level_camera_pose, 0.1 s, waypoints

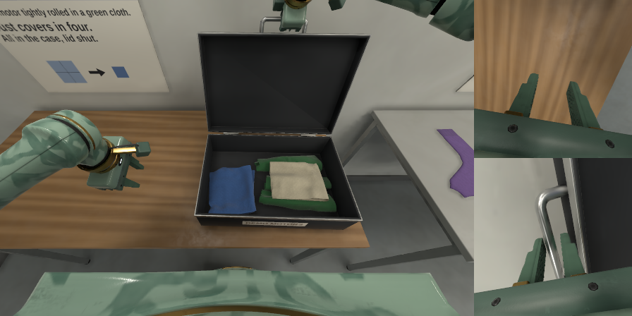R 130 180 595, 2 64 77, -2 77 -64, 22. L -271 418 241, 1 97 24, -3 24 -97, 40. Base. Head 0 54. Camera 626, 0 81 58, 100 0 0
R533545399502564577498577436022 L432605310501597524497524403040 B500500500 E500500

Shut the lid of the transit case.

R533545399502564577498577436016 L432605310502597523497523403040
